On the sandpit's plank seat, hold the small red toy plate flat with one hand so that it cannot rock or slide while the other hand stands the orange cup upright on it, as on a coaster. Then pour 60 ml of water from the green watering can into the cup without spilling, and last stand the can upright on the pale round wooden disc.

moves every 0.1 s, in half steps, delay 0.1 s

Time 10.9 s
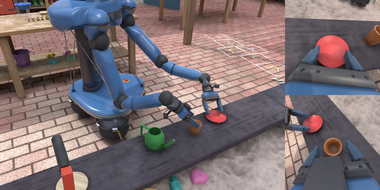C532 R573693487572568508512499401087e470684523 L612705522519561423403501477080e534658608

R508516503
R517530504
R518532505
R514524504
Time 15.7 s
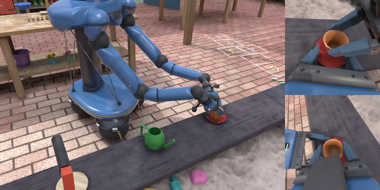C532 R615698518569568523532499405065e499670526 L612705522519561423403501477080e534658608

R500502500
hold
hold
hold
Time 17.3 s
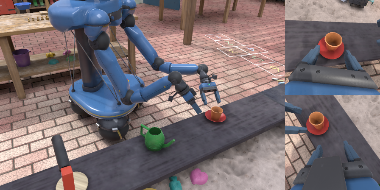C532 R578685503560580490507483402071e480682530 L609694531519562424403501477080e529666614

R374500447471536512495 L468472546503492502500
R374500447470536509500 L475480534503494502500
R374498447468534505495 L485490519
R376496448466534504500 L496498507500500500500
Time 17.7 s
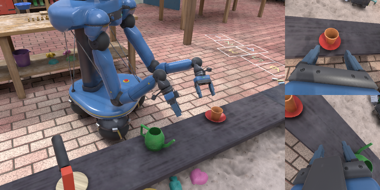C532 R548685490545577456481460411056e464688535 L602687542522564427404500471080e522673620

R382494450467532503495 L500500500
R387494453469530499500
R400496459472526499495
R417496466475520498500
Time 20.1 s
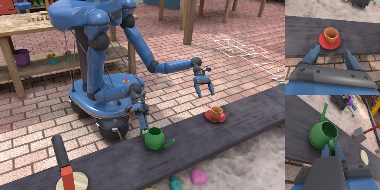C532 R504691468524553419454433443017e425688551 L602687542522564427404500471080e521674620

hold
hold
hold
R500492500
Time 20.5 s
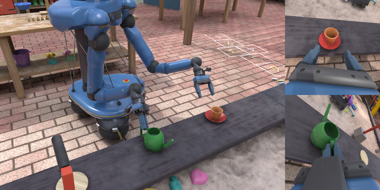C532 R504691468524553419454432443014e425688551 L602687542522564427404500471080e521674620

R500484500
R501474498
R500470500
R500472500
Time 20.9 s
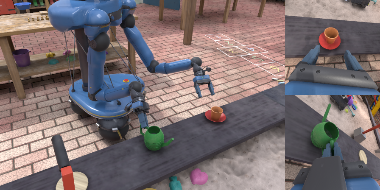C532 R504688468523554419454433442014e426689551 L602688542522564427404500471080e521674620

R500478500
hold
hold
R500498500
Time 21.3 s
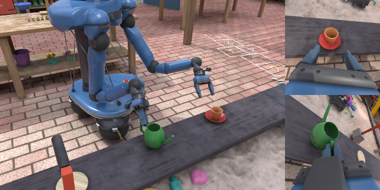C532 R504684468523554419454433442014e428689550 L602687542522564427404500471080e521674620

hold
R502498501
R509498504498494499500
R519496508498488499500
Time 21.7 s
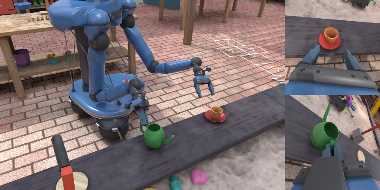C532 R505684468524554419454433442014e428689550 L602687542522564427404500471080e521674620

R528496511498482499500
R536496514498476499500
R541496517498472499500
R546496518498468499500
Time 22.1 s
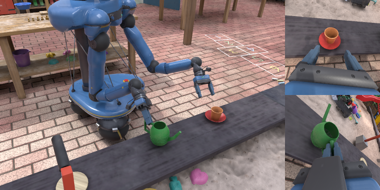C532 R512684471536553424464432436014e428689550 L602688542522564427404500471080e521674620

R548496517498468499500
R550496515498468499500
R551496517498468499500
R551496517499468497500
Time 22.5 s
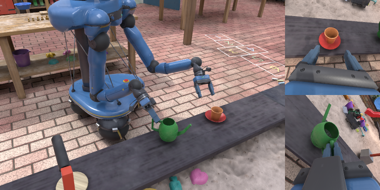C532 R523684475554553435481432429014e430689549 L602688542522564427404500471080e521674620

R551494517499468497500
R554496516498468499500
R556496517500468500500
R556496517500468500500
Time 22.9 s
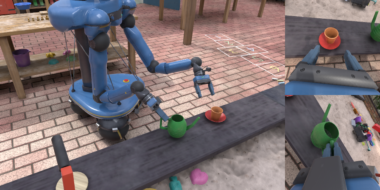C532 R533684478567553448497432427014e435690547 L602687542522564427404500471080e521674620

R556494517499470502500
R557494515499470502500
R560494518499468502500
R559496519499468502500
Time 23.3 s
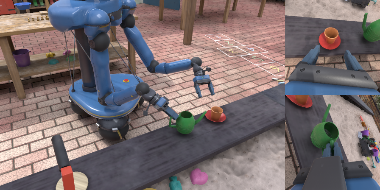C532 R546683482576554466516432428014e444691541 L602688542522564427404500471080e521674620

R561492520498470503500
R562492521496470507500
R565490525494474513500
R562486526492480516500
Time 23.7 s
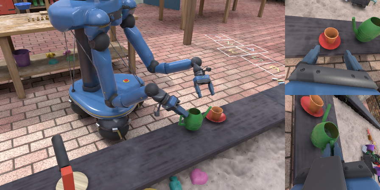C532 R560682486580558483535432436014e455689533 L602688542522564427404500471080e521674620

R551484524488488518500 L500498500
R537488519487494520500
R527488517491498518500
R522490514494500513500
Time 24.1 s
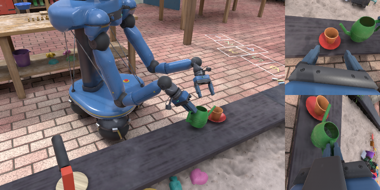C532 R572680491570570486554435447013e470685528 L602687542522564427404500471080e521674620

R517492511493500510500
R512494508496500507500
R507494504498500503500
hold
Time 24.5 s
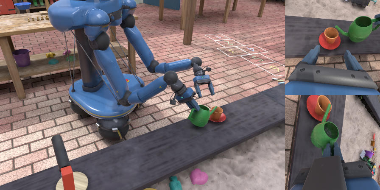C532 R575679494565574483559437449014e477683528 L602687542522564427404500471080e521674620

hold
hold
R503484502491498513500
R507468504482498529500
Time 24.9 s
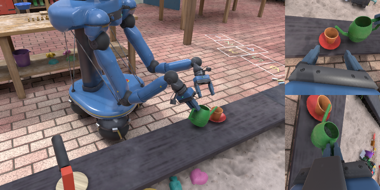C532 R575679494563575482560438450014e478682528 L602687542522564427404500471080e521674620

R509462508483498527500
R509470508489500517500
R508478505493500510500
R505484503496500507500
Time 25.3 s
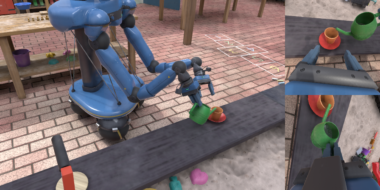C532 R577672495549583473571444457013e490676528 L602687542522564427404500471080e521674620

hold
hold
hold
hold
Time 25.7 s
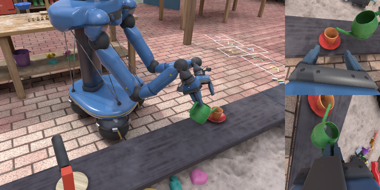C532 R578671495547584472573445458013e492674528 L602687542522564427404500471080e521674620

hold
hold
hold
hold
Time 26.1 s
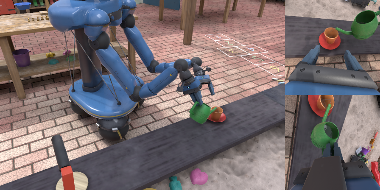C532 R578671495547584472573445458014e492674528 L602687542522564427404500471080e521674620

hold
hold
R502496501499500502500
R502494501
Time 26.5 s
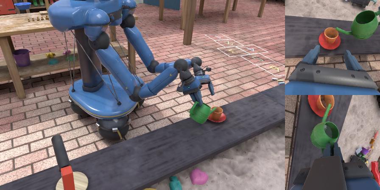C532 R578671495547584472573446458014e492674528 L602687542522564427404500471080e521674620

hold
hold
hold
hold
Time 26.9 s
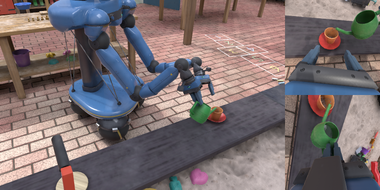C532 R578671495546584472573446458014e493674528 L602687542522564427404500471080e521674620

hold
hold
hold
hold
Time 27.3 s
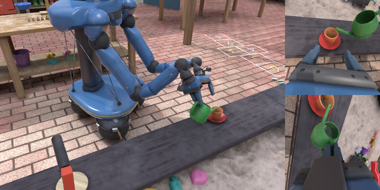C532 R578671495546584472573446458014e493674528 L602687542522564427404500471080e521674620

hold
hold
hold
hold
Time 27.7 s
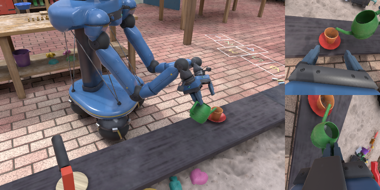C532 R578671495546584472573446458014e493674528 L602687542522564427404500471080e521674620

R502492504498500503500
R504486505496500507500
R503488502497500505500
hold
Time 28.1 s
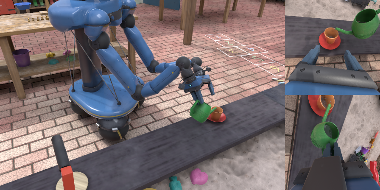C532 R579669496544585470575447459014e495673528 L602687542522564427404500471080e521674620

R500498500
hold
hold
hold
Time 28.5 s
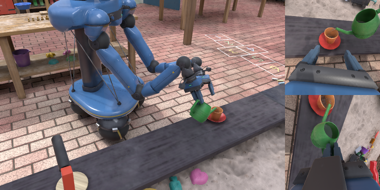C532 R579669496543585470575448459013e496672528 L602687542522564427404500471080e521674620

hold
hold
hold
hold
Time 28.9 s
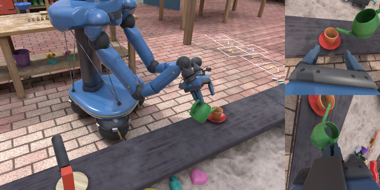C532 R579669496543585470575448459013e496672528 L602687542522564427404500471080e521674620

hold
hold
hold
hold
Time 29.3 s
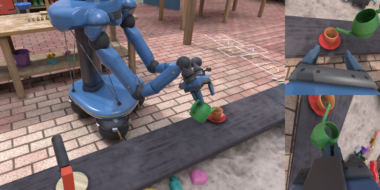C532 R579669496543585470575448459013e496672528 L602687542522564427404500471080e521674620

hold
hold
hold
hold
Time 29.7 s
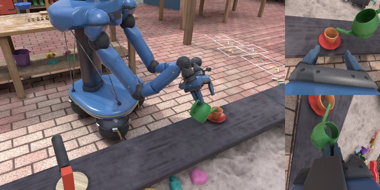C532 R579669496543585470575448459013e496672528 L602687542522564427404500471080e521674620

hold
hold
hold
hold
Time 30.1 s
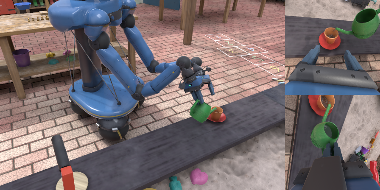C532 R579669496543585470575448459013e496672528 L602687542522564427404500471080e521674620

hold
hold
R502496501499500502500
hold
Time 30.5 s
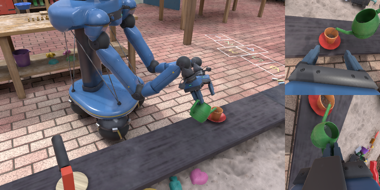C532 R579669496543585470575448459013e496672528 L602687542522564427404500471080e521674620

hold
hold
hold
hold
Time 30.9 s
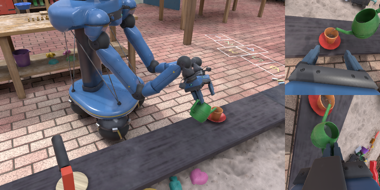C532 R579669496542585470576448460013e496672528 L602687542522564427404500471080e521674620

hold
hold
hold
hold
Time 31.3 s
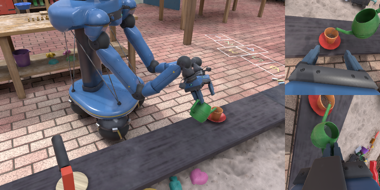C532 R579669496542585470576448460013e496672528 L602687542522564427404500471080e521674620

hold
hold
hold
hold
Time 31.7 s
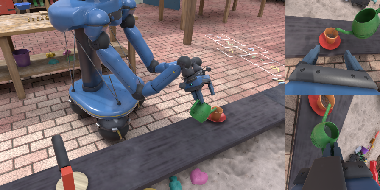C532 R579669496542585470576448460013e496672528 L602687542522564427404500471080e521674620

hold
hold
hold
hold
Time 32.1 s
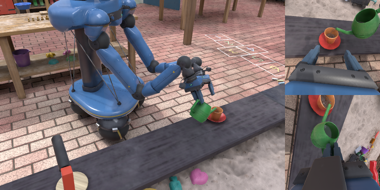C532 R579669496542585470576448460013e496672528 L602687542522564427404500471080e521674620

hold
hold
hold
hold
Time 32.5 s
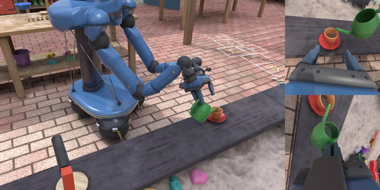C532 R579669496542585470576448460013e496672528 L602687542522564427404500471080e521674620

hold
hold
R492516495506500487500
R482534491514500475500
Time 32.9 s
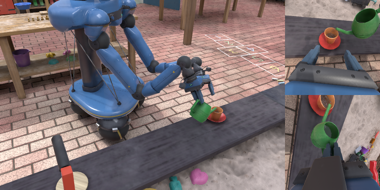C532 R579669496542585470576448460013e496672528 L602687542522564427404500471080e521674620

R482536491515500476500
R487526494512500482500
R492518497508500488500
R497508498504500493500
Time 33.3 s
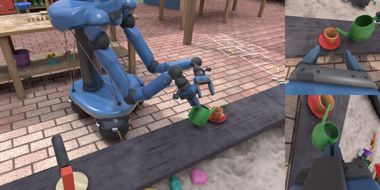C532 R576677494557579479566440454013e484679527 L602687542522564427404500471080e521674620

hold
hold
hold
hold
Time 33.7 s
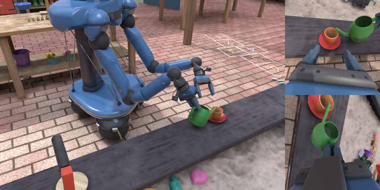C532 R576677494558579480565440453013e482680527 L602687542522564427404500471080e521674620

hold
hold
hold
hold
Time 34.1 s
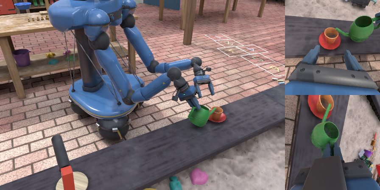C532 R576677494558579479565440453013e482680527 L602687542522564427404500471080e521674620

R495502497503500492500
R487504494506500487500
R480508490509500482500
R477510488512500477500
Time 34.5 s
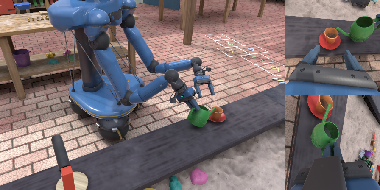C532 R574678493563575482561437451013e479682527 L602687542522564427404500471080e521674620

R467514481516502472500
R457514474516504472500
R436512466512510477500
R419508459508516484500
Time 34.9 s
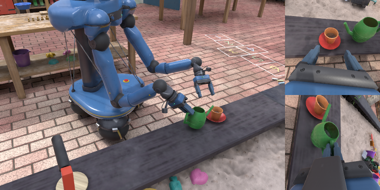C532 R566682488577563488547433442013e465687529 L602687542522564427404500471080e521674620

R410504456504520491500
R408500455503522495500
R408498455502524497500
R408498455501524498500
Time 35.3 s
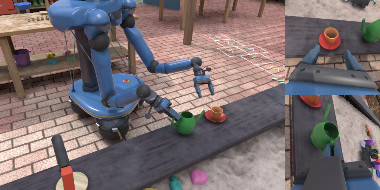C532 R548683479578559480534432435013e450690535 L602687542522564427404500471080e521674620

R408498455499524497500
R406498454499524497500
R406498454501524498500
R406498454501524498500
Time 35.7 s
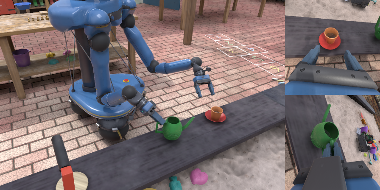C532 R525682468574557465519432429013e442691543 L602687542522564427404500471080e521674620

R406498454500524500500
R405498452498524499500
R405498452499526497500
R405498452500526500500
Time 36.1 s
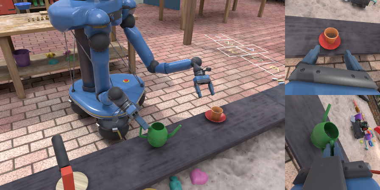C532 R504682458567556452505432427013e439690549 L602687542522564427404500471080e521674620

R405498452500526500500
R404498450500526500500
R404496450500526500500
R404496450500526500500
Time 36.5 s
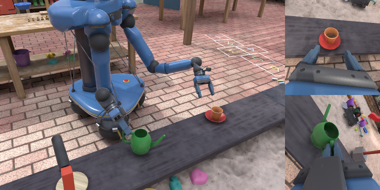C532 R483682448557556440491432427013e441690551 L602687542522564427404500471080e521674620

R406498451500526500500
R407498449500526500500
R405496448500526500500
R405496448500526500500
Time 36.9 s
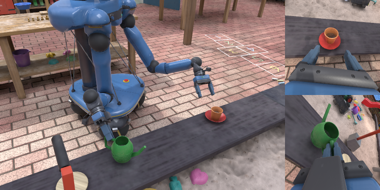C532 R462681437544557430477432430013e443691546 L602687542522564427404500471080e521674620

R403496447500528500500
R405496448500528500500
R405496448500526500500
R408498447500526500500
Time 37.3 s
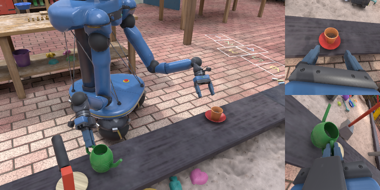C532 R441681426529557423463432436013e441691537 L602687542522564427404500471080e521674620

R411496450500526500500
R416498453500524500500
R426504459499520502500
R441512466500518500500
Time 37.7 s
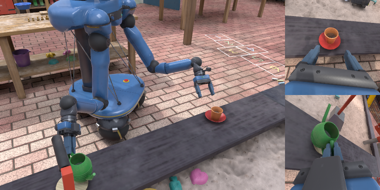C532 R422681415515557419453432444013e437689527 L602687542522564427404500471080e521674620

R460520477498512499500
R475524486498506499500
R490516493500504500500
hold
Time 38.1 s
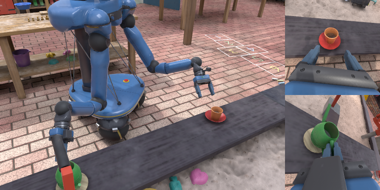C532 R414686410508557418448432448013e435689524 L602687542522564427404500471080e521674620

hold
hold
hold
R500504500
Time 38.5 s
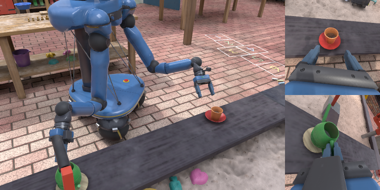C532 R414686410508557418448432448013e436689524 L602687542522564427404500471080e521674620

R500512500498498499500
R499514502
R499512502
R502510501
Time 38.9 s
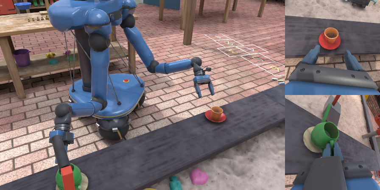C532 R414688410508557418449432448013e436689525 L602687542522564427404500471080e521674620

R502512501500500500525
hold
R500510500
hold
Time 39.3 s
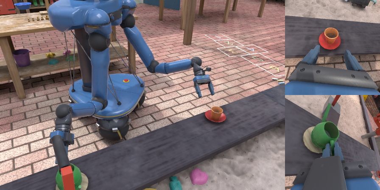C532 R414690410508556417448432449023e436689527 L602687542522564427404500471080e521674620

hold
hold
hold
hold
